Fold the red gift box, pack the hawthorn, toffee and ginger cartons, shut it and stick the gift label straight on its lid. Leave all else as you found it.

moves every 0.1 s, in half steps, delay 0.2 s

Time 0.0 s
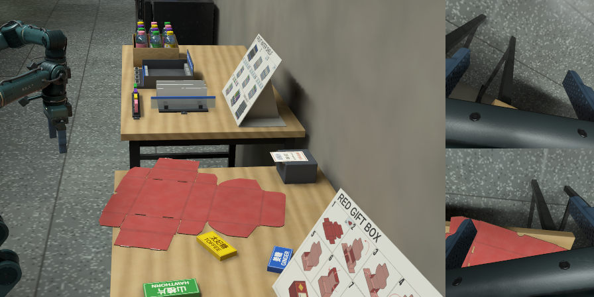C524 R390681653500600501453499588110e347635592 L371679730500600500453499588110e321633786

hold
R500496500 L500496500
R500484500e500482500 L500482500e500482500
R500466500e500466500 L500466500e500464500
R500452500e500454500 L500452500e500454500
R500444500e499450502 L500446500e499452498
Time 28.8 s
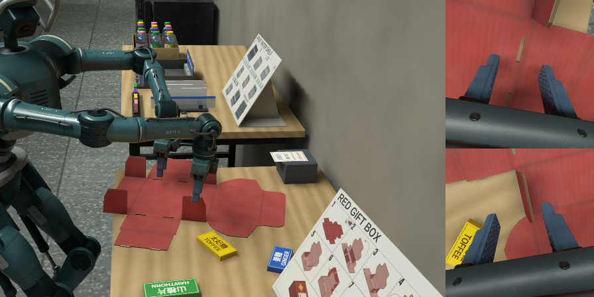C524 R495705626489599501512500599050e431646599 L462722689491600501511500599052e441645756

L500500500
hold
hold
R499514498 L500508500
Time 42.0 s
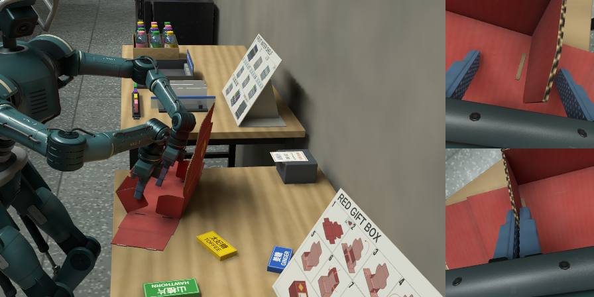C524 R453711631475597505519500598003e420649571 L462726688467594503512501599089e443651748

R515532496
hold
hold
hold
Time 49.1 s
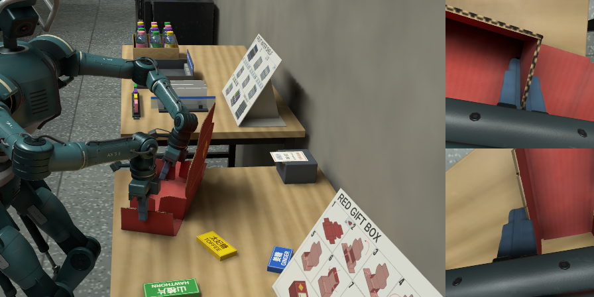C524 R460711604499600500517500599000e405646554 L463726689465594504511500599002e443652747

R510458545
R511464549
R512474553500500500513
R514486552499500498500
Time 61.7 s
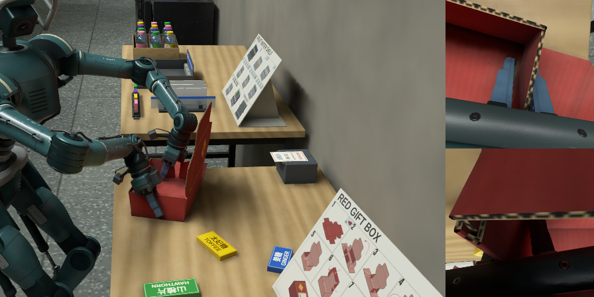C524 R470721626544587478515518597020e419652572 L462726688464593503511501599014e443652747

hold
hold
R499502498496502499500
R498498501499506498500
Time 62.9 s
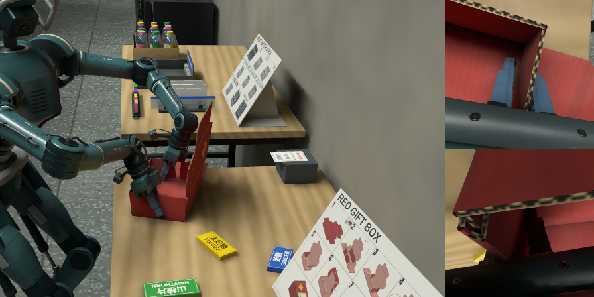C524 R470721627546588484517509598017e417653569 L463726688464593503511501599014e443651747

hold
R500526500496500499500
R500532500
R500538500
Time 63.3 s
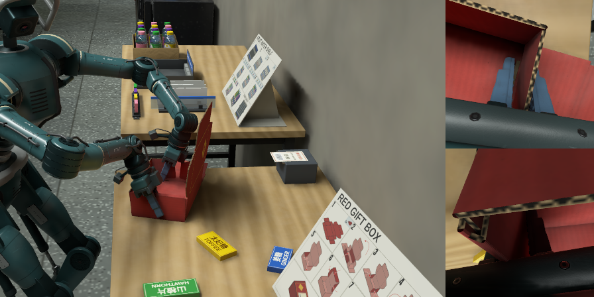C524 R470722627545588484517509598017e417653569 L463726688465593503511501599014e443652747

R500540500496502499500
R499540498
hold
hold
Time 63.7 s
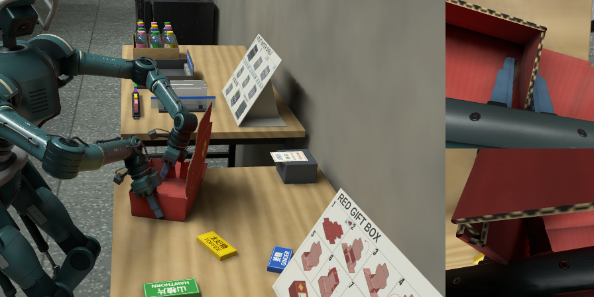C524 R470722627544588483517510598017e418654570 L463726688465594503511501599014e443652747

hold
hold
hold
hold
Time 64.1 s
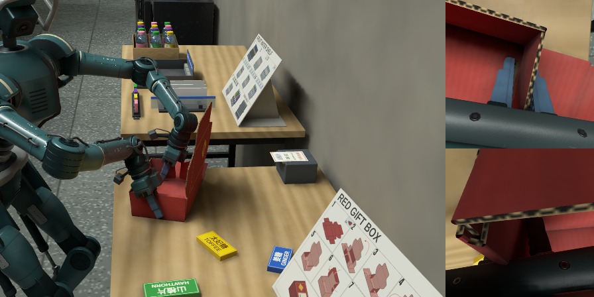C524 R470722627543589484517510598017e418654570 L463726688465594503511501599014e443652747

hold
hold
hold
hold
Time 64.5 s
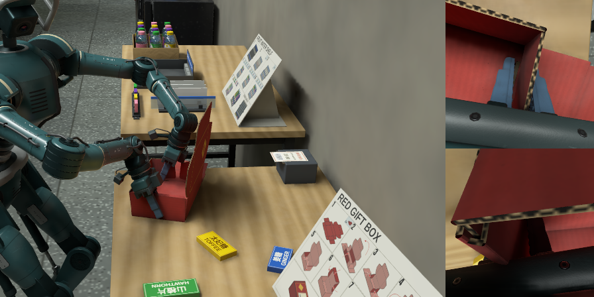C524 R470723627543589483517510598017e418654570 L463726688465594503511501599014e443652747

hold
hold
hold
hold
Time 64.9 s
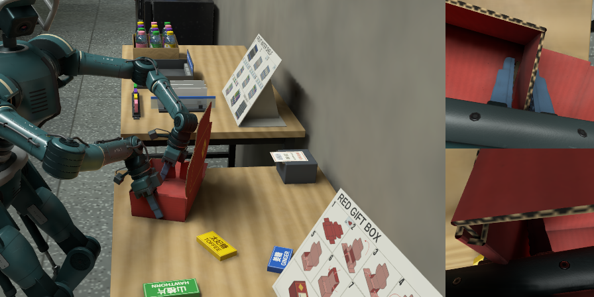C524 R470723627543589483517510598017e418654570 L463726688465594503511501599014e443652747

R502536499495500495500
hold
R502534499 L502500499500500500500
R502522499496500495500e504502507 L502470499498502486500
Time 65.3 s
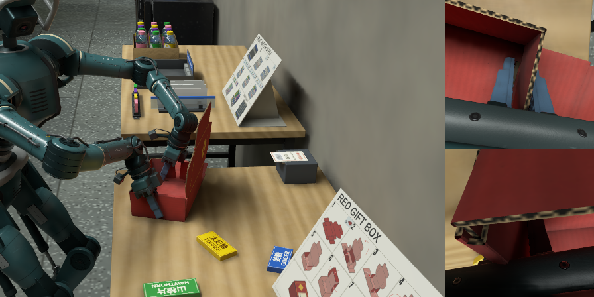C524 R470723627543589483517511598017e418654570 L463726688465594503511501599014e443652747

R502508501500500494500 L502432501496506470500
R503500503506500492500 L503400503495506460500
R503494503510500491500 L504392507496506455500
R502496501509500493500 L521420532497506466500
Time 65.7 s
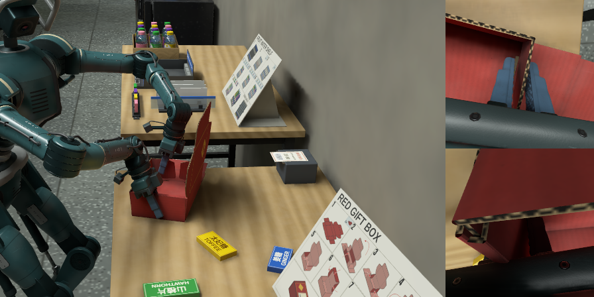C524 R470723627543589484517510598017e418653570 L463719688475597502513501599014e442647752

R502498499503500495500 L522464535498504484500
R502502499
L502504501500500500500
hold
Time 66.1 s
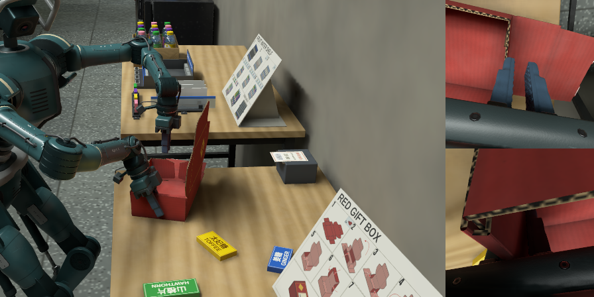C524 R470721627546588489517504598016e416653567 L466703694498600500517501599014e438637762

L500502500
R500500500 L500500500500500500486
R500500500502500499500 L511500518
R500502500506500500493 L530502548499500498500
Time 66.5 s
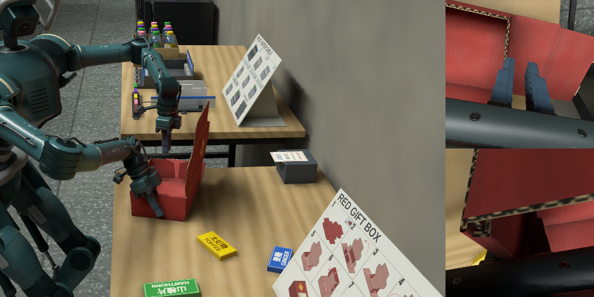C524 R470721627546588489517504598016e416653567 L466703693498600500517500599014e438637763

R500502500508500500500 L546506577
R500502500504500499500 L553510593499500498500
R500502500500500500497 L549524603501500498500
L537540604e467510544
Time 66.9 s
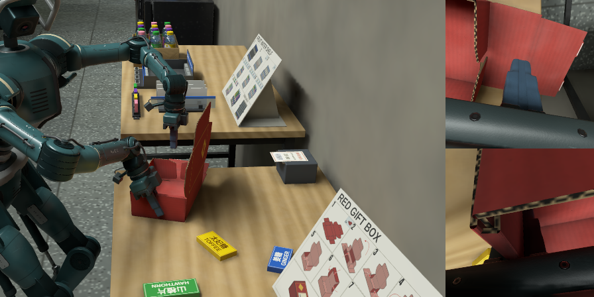C524 R470721627546588492517500599009e415653566 L473704704499600500517501599000e435638767

L525556599e469516538
L519566592e470522533
R500506500 L511572570e481526520
R500512500 L506574536e495524504
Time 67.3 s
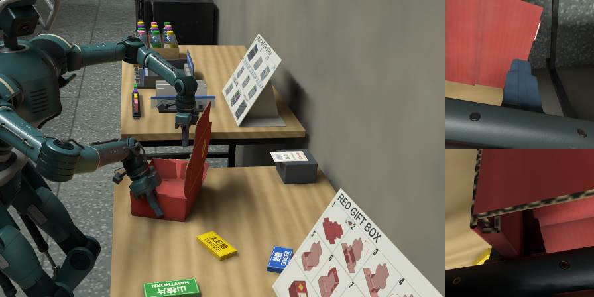C524 R470721627546588492517500599009e415653566 L480713725500600500517500599000e429641776

R500516500 L503564510
L502546499
L500526500
L500512500
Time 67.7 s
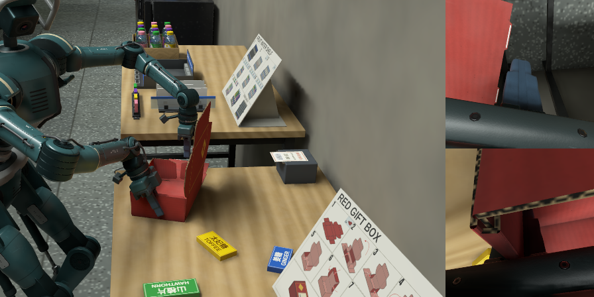C524 R470721627546588492517500599009e415653566 L481726732500600500517500599000e427646778

hold
L502500499
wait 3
L504502499
hold
hold
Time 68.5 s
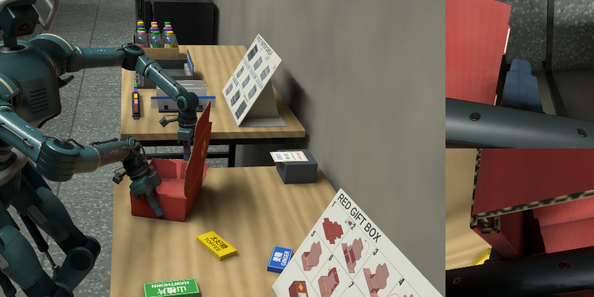C524 R470721627546588492517500599009e415653566 L481729732500600500517500599000e427647778

hold
L504500491
L505498482
L505498480
L503498487
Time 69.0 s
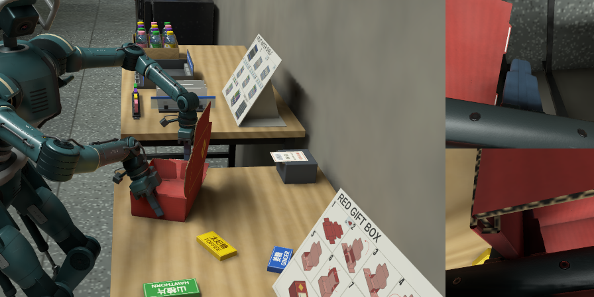C524 R470721627546588492517500599009e415653566 L482729732500600500517500599000e427647777

L500490492
L500480494
L499466490
L498456484
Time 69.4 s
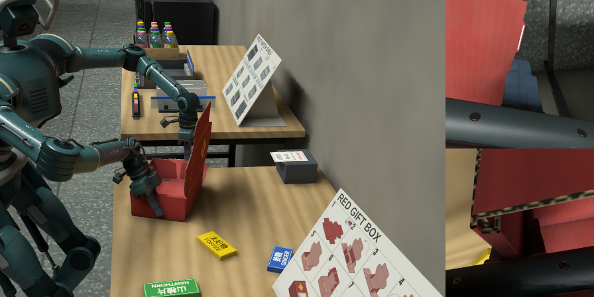C524 R470721627546588492517500599009e415653566 L482727729500600500517500599000e429647776

L498454478
L496458470
L494464462
L494474454e513482486
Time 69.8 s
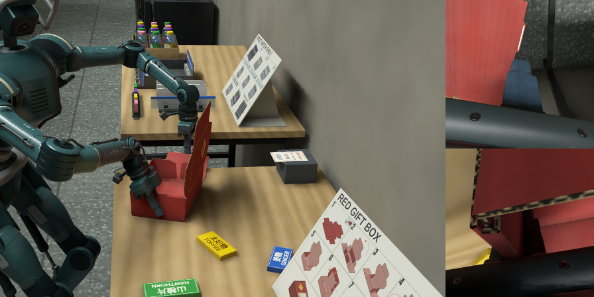C524 R470721627546588492517500599009e415653566 L482719727500600501517499599000e429644776

L492488448e516488481
L491500444
L491512444
L494508454
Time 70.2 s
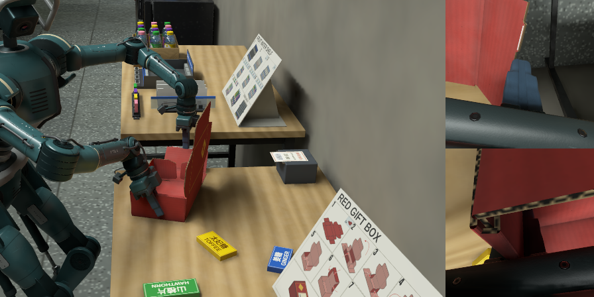C524 R470721627546588492517500599009e415653566 L481712721501600501517499599000e431641774

L493490458
L493470460
L495458458
L494458454
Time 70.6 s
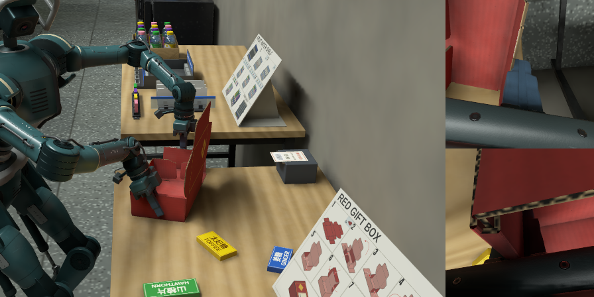C524 R470721627546588492517500599009e415653566 L479712711500600500517500599000e434641769

L493464450
L494474448500500500513
L493486446499502498500e518486466
L495494445497500497523
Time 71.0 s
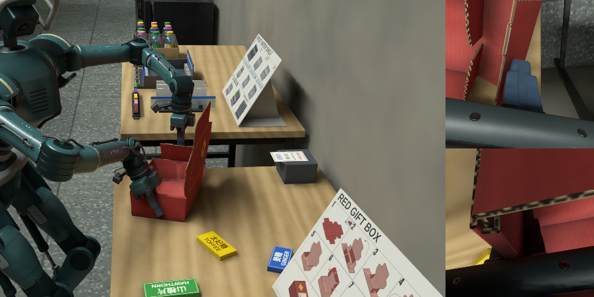C524 R470721627546588492517500599009e415653566 L477705703500600500517500599000e437638765

L497504451498500494500
L499512459498500492518
L501518466497500488500
L505522474496500486517
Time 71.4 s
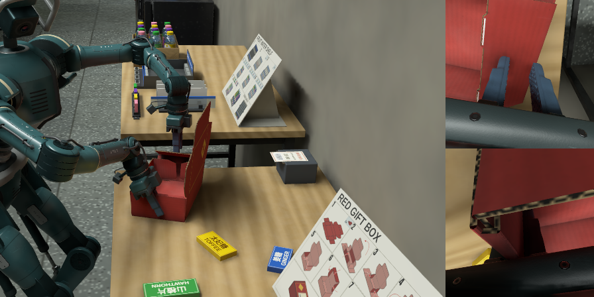C524 R470721627546588492517500599009e415653566 L476702691502600500517500599026e440637758

L506526476498500486500
L503530474498500486514
L504528476498500484500
L507526479497500482500
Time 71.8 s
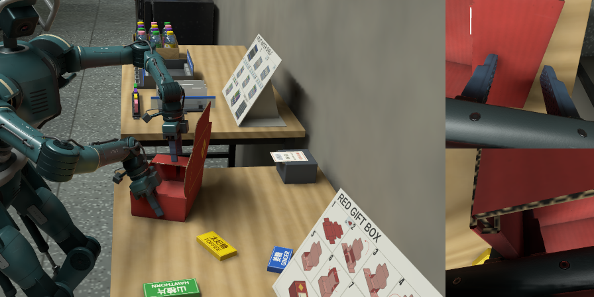C524 R470721627546588492517500599009e415653566 L476706685511599498518500598052e442639755

L509528489497498480500
L510528499497498480500
L511528509499500482500
L511528511499500482494
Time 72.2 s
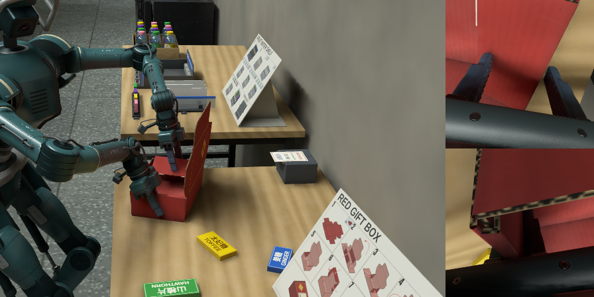C524 R470721627546588492517500599009e415653566 L476711680524597495517500598062e442641754

L509530512497500482500
L509530512497500482485
L511530518497500482500e492514515
L511526518498500484475e493508512
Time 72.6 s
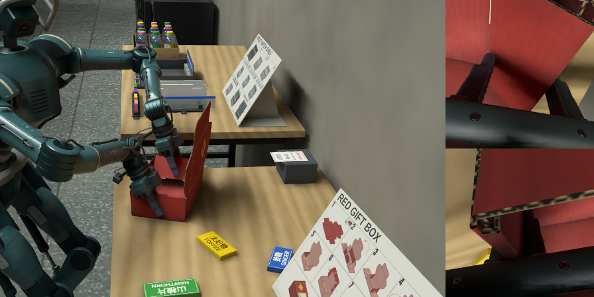C524 R470721627546588492517500599009e415653566 L478716682537593493517500598056e441644756

L508522514e494508510
L508518514
L506514515502498501471
hold
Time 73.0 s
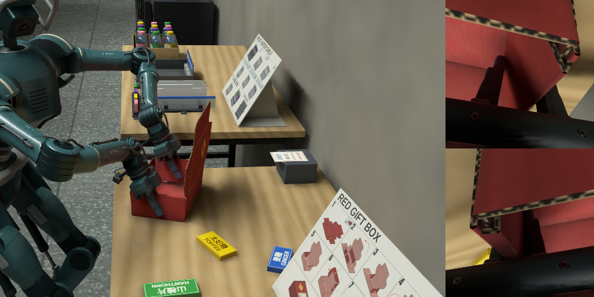C524 R470721627546588492517500599009e415653566 L479721684546588490518501598029e439647759

hold
hold
hold
hold
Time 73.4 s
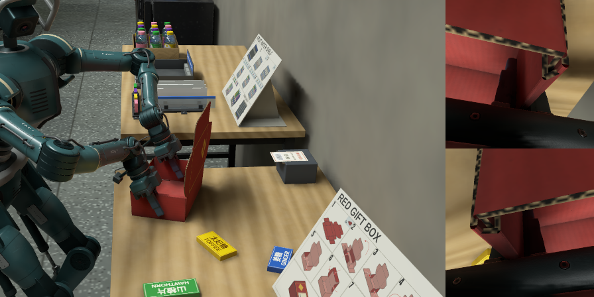C524 R470721628546588492517500599009e415653566 L480722686546588491518500598009e439647760

hold
L504506499504500499510
L503508497508498500508
L504512499510498499500
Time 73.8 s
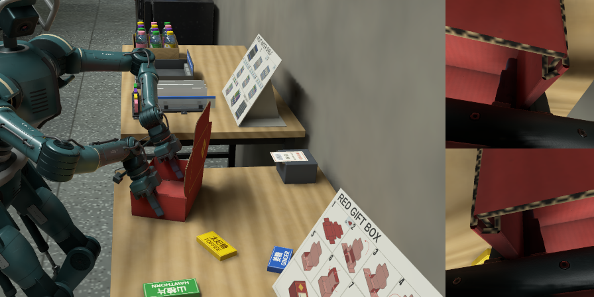C524 R470721628546588492517500599009e415653566 L480722686546588492518500598008e439647760

L502512501510500499500
L503514503510500497500
L501516504508500498500
L501522502506498498500
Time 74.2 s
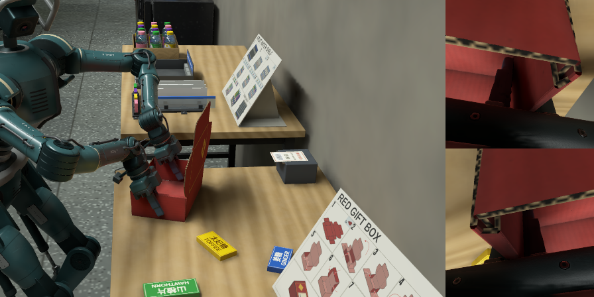C524 R470721628546588492517500599009e415653566 L480723686547588496518494598016e440647757

L501528502
L502534501
L502540501502500499497
L502540501502500499509
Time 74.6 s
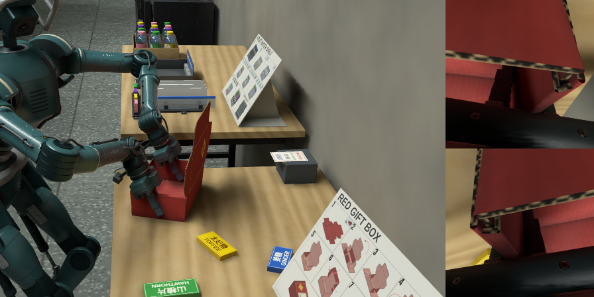C524 R470721628546588492517500599009e415653566 L480723686548588499518491598017e441648756

hold
L503540503
hold
hold
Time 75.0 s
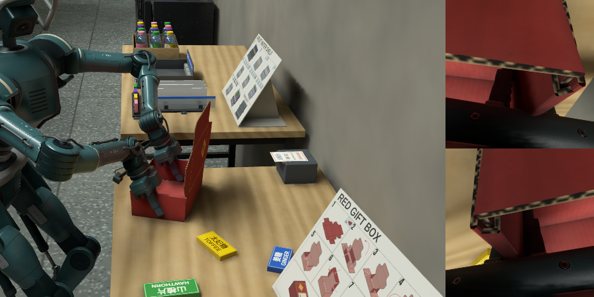C524 R470721628546588492517500599009e415653566 L480724686546589499518492598016e441648756

L505530503507500494500
L505524505509500493500
L505528505509498493500
L505534505
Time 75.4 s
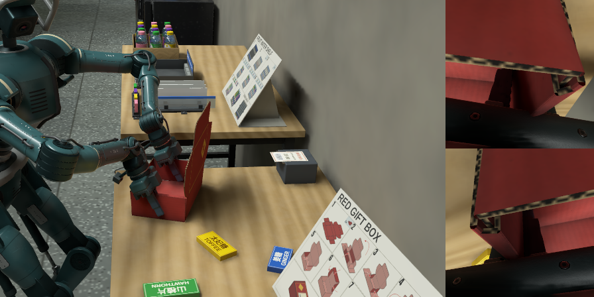C524 R470721628546588492517500599009e415654566 L480724686546589500518490598017e441648755

L505536505
L505538505
hold
L505540505
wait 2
L505524503504498493500
L505510503502498493500
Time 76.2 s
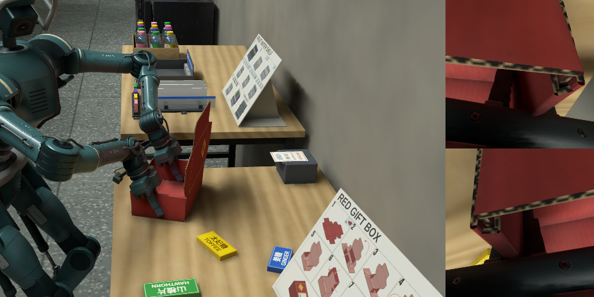C524 R470721628546588492517500599009e415654566 L480724686546589501519490598017e441648755

L505504503e502500493
L505502503502498493500e502498493
hold
L504504501
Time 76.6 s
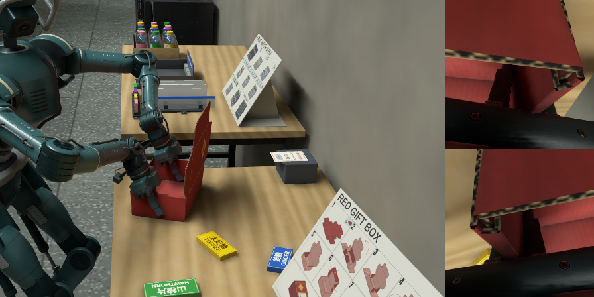C524 R470721628546588492517500599009e415653566 L480724686546589501518490598017e441648755

hold
hold
L502516499
L502524499
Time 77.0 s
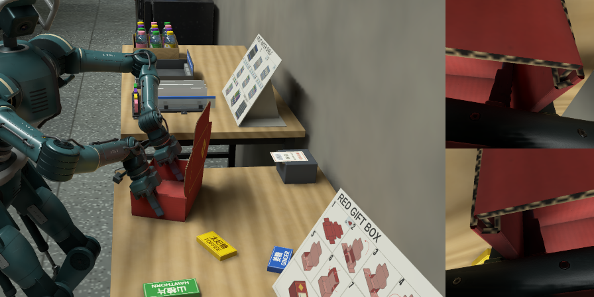C524 R470721628546588492517500599009e415653566 L480723686547588501517489598016e441647755

L502532499500500500500
L502538499
L502540501
hold
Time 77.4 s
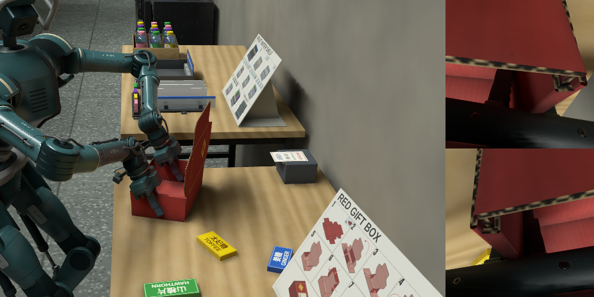C524 R470721628546588492517500598009e415653566 L480724686547588501517490598017e441648755

L502538501
L502538501
hold
hold
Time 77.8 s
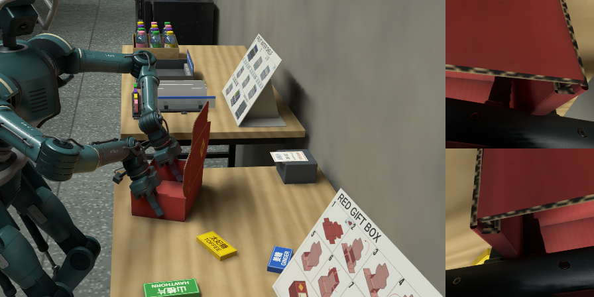C524 R470721628546588492517500598009e415653566 L480724686546589501517490598017e441648755

L504536501501500496500
R501516498498500501513 L504536501500500494509
R503510497496500501500 L504524499496500495500
R506502498492500500500 L504508499491500496500
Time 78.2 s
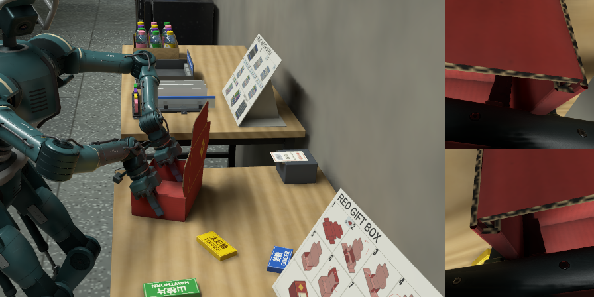C524 R470721628546588492517500598009e415653566 L480724686546589500517491598017e441648755

R508500498484500500500 L504492499489500497500
R507504494476500502500 L504478499486500495500e491488521
R502514493480500503500 L503478497
R501522496 L501488498495500497500
